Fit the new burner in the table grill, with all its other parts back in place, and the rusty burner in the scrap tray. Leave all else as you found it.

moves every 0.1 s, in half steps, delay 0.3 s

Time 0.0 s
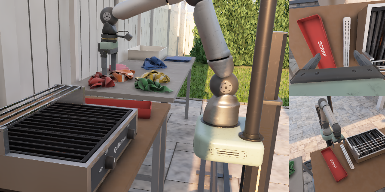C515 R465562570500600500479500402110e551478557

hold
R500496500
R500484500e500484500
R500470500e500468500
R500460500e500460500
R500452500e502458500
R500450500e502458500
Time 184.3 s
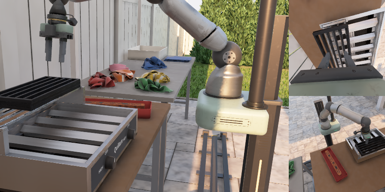C515 R422544518495599484594500466046e511478555

hold
hold
hold
hold
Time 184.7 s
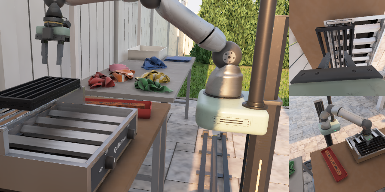C515 R419546518497598483598500478046e508482555

R500502500
hold
hold
R499502492
R497504480
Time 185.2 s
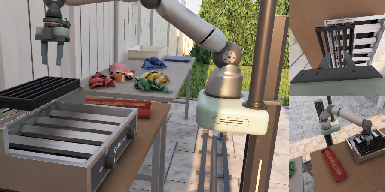C515 R419547518497598483597500478046e508482555

R491510463
R486518447
R483528435
R485538433500500502500
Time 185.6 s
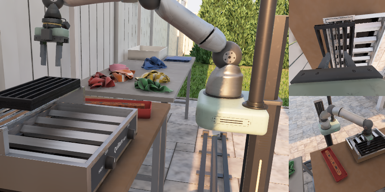C515 R419547515497598483597500478046e507483553

R488544447
R491546465
R495542484
R498532494
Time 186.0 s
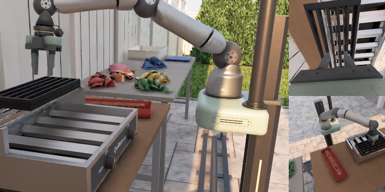C515 R416554501496598483597500478046e503490545

R500518500
R500508500
hold
hold
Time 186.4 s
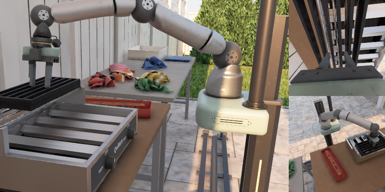C515 R415563498496599483597500478046e501495542

R500500502500500500460
R500500502500500500460
R500500500500500500460
R500500500500500500490
R500500500500500500490
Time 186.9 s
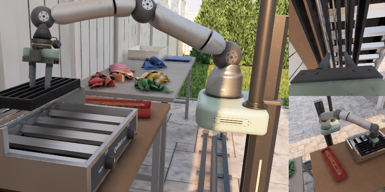C515 R415563498496598483597500478044e501495542

R500500500500500500490
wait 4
R500492500
R500482500
R500466500
R500450500
R500450500
R500454500
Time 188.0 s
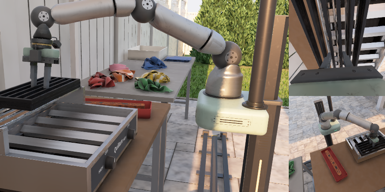C515 R415563498496599483597500478036e501495542

R502468500
R502482500
hold
hold
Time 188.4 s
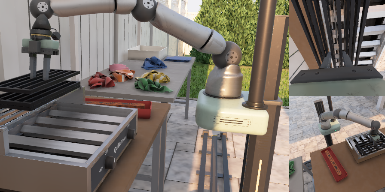C515 R415555498496599484597500478036e501494541

hold
hold
hold
R502488502
hold
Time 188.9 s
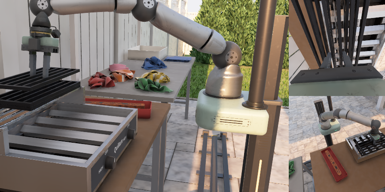C515 R415554498496599483597500478036e501494541

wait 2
R514490499498504500500
R532492498498508500500
R558492496500516500500
R580492494500524500500
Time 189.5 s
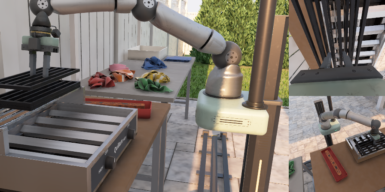C515 R415554498496599483597500478036e502494541

R596492493500528500500
R604492494500530500500
R606494492500532498500
R606494492500530498500
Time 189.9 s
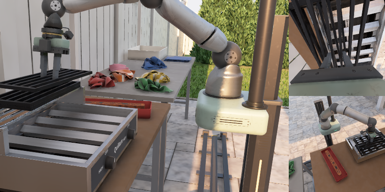C515 R426554496493598483593500464036e510479545

R604494492500530500500
R604494494500532500500
R600498493500532498500
R592504497500532498500
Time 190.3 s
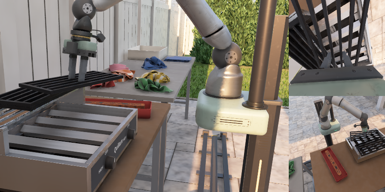C515 R449556495489598485581500441036e528462545

R578510500500532498500
R566514503500532500500
R551522506500534500500
R539528511500534498500
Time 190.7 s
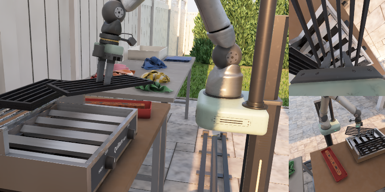C515 R471558494486598489562500421036e544452543

R525534516500532498500
R511538519500534500500
R496538522500534500500
R482538523500534500500
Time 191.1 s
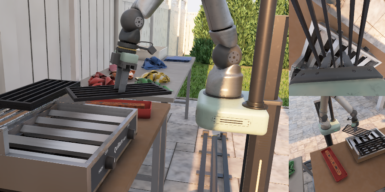C515 R483564495484598493537500407036e550449540

R460534529500534500500
R438528531500532500500
R418520532500528500500
R408514531500526500500
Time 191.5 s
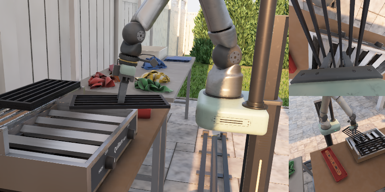C515 R482575500482598498510500401036e546452536

R412504527500520502500
R421496522500514502500
R441490516500508502500
R459490511500504504500
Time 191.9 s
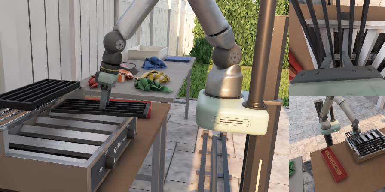C515 R465582507484599502486500401036e533460533

R478490506500502502500
hold
R500490500500500502500
hold
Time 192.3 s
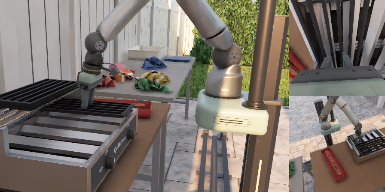C515 R451583511483599504478500402036e525466533

hold
hold
R500500504
R502510506
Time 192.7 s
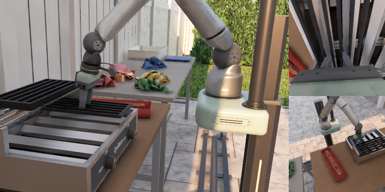C515 R450583511483598504478500403036e525466533

R503512508
R502508506
R503508508
R503506508
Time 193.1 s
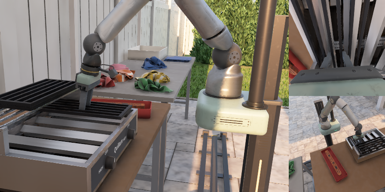C515 R450585512483598504478500402036e524467533

R502500504
hold
hold
hold
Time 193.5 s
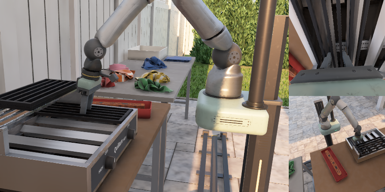C515 R450589513483598504478500402036e522469533

R500500500500500500510
hold
hold
hold
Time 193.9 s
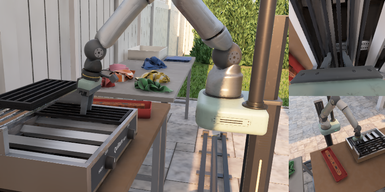C515 R450589513483598504478500402036e522469533

hold
hold
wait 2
R500502500
hold
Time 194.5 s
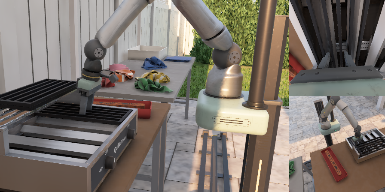C515 R450589513483598504478500403046e522469533

hold
hold
R500486500
R500470500
R498446502498496500500e520476525
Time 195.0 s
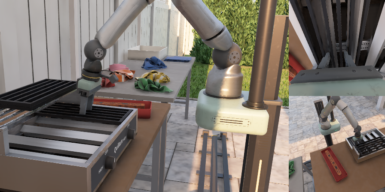C515 R450589513483598504478500403046e522469533

R492424503498490500500e526470532
R484416505498480502500e528472532
R480420503498470504500e524476532
R476430506498466504500e514484533
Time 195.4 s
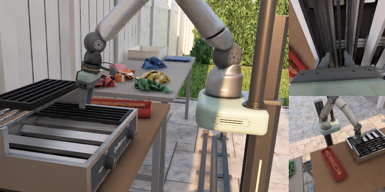C515 R450580514483598503480499402046e524466536

R472442506498464504500
R474454506498464502500
R474458506498464502500
R474462504496464504500
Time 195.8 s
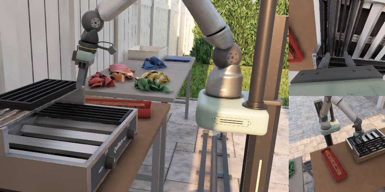C515 R445563515480598497503498400046e530460543

R474468504496464504500
R474470506498464504500
R474472506498464504500
R476476506498464504500
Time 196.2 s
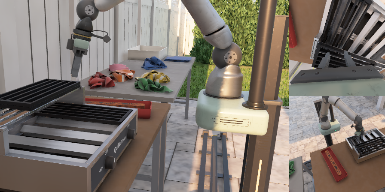C515 R439554516479597490531496405046e529460549

R476476506496464504500
R476478506496462504500
R477480508498464504500
R474480506498464504500
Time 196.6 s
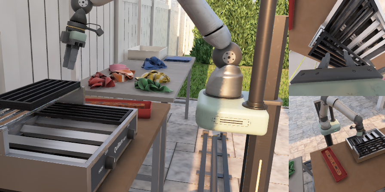C515 R434548517480596482556497418046e527462555

R476482506498464504500
R476486506496464504500
R476490506496464504500
R477496508498464502500
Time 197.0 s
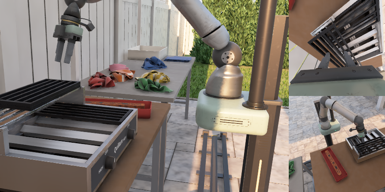C515 R428543518483595475578497437046e522466560

R478502506498466502500
R480512505498470504500
R484522505498476504500
R490528503498484502500
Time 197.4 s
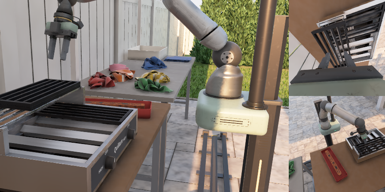C515 R423542520489595469592498461046e516473564

R494532500500492500500
R498522500
R500508500
hold
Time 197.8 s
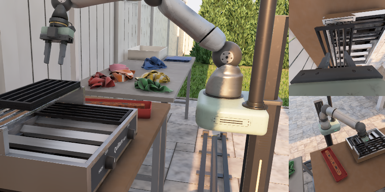C515 R420547521492594467597500477046e511479566

R500500500
hold
hold
R497502490
R494506478
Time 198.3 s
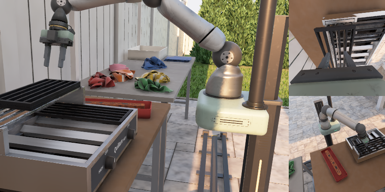C515 R420549521492594467597500477046e510480566

R491512461
R486518445
R483528429
R482536425
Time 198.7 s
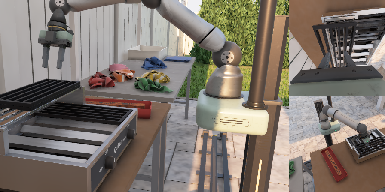C515 R419550517492594467597500477046e509481565

R486542441
R489546461
R493542480498500502500
R497532492
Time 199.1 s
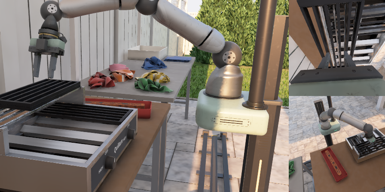C515 R416557502493594467597500477046e504488555

R500518500
R500508502
hold
hold
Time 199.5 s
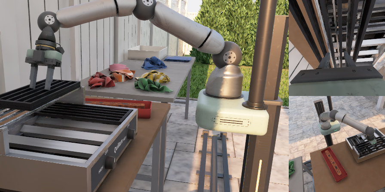C515 R414565498492594466597500477046e501493552

R500500498500500500460
R500500500500500500460
R500500500500500500462
hold
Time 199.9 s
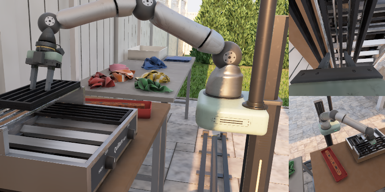C515 R414566499492594466597500477046e501493553

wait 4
R500492500
R500484500
R500466500
R500450500
R502450500
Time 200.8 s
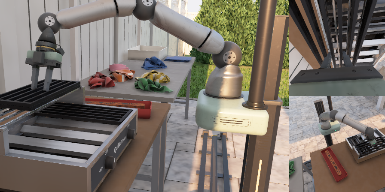C515 R414566498492594466597500477036e501493553

R502456502
R500470502
R500480502
hold
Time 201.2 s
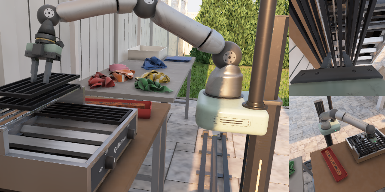C515 R415558498492594467597500477036e502491552

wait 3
R502490500
R502488500
hold
hold
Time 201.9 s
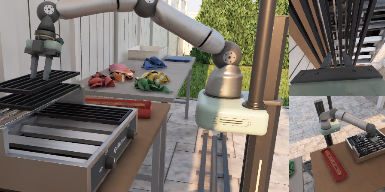C515 R414556498492594467597500477036e503490552

hold
R512492493498504500500
R525492484498510500500
R546492467500516500500
R565494451500522500500
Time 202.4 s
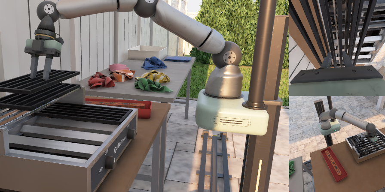C515 R414556498492594467597500477036e503490551

R578496438498526500500
R584496438498528500500
R584498438500528500500
R584498436500528500500
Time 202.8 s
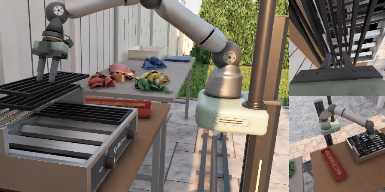C515 R423557491487594468593500464036e509480550

R581498434500530498500
R582500436500532498500
R580504436498532500500
R578506438498532500500
